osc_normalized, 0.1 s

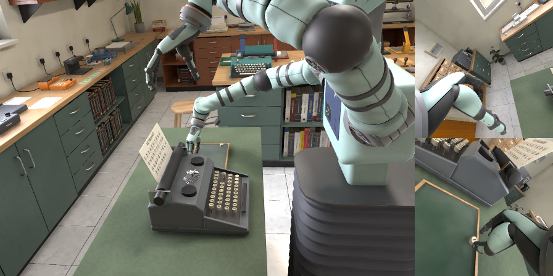R 558 -319 42, 0 0 -100, 48 88 0, 11, tips 13 23 104, 13 57 106, 5 36 62. L 469 239 545, 0 0 -100, -87 -50 0, 81, tips 13 10 103, 18 -89 104, 3 -90 105. Base. Camera 306 888 746, 14 -88 -46, -99 -12 -7

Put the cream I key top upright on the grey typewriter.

[0.000, 0.003, -0.030, 0.000, 0.000, 0.000, 0.73, 0.000, 0.000, 0.000, 0.000, 0.000, 0.000, 0.000, 0.000, 0.000, 0.000, 0.000, 0.000, 0.000, 0.000, 0.000, -1.00, 0.000, 0.000, 0.000, 0.000, 0.000, 0.000, 0.000, 0.000, 0.000, 0.000, 0.000, 0.000]
